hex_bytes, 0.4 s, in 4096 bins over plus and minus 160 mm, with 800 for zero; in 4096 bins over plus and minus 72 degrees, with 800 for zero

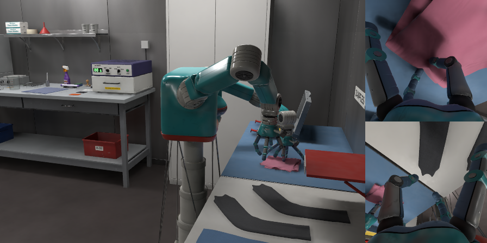R 339 470 1296, 0 100 0, -93 -1 38, 44, tips 0 -29 123, 96 0 109, 0 28 123, -96 0 109. L 511 614 1616, 0 100 0, -47 0 -88, 21, tips 0 17 122, 96 0 108, 0 -17 124, -96 0 108. Base. Camera 628, 0 25 97, 100 1 0

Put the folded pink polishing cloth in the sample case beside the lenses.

800800800800800800A6980080080080080080080080080080080080080082D7FD800800800F6C8008008008008008008008397FE800800800800800800
